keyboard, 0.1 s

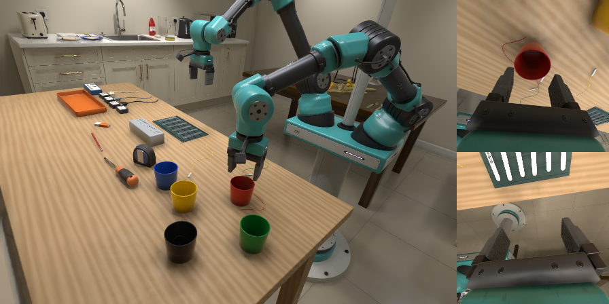R -96 281 1130, 0 100 0, -71 0 71, 94. L 79 388 593, 0 100 0, -90 0 43, 64. Camera 489, 4 49 87, 100 -9 0

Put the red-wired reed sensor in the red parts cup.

L> d2 f2 w9 e4 x40
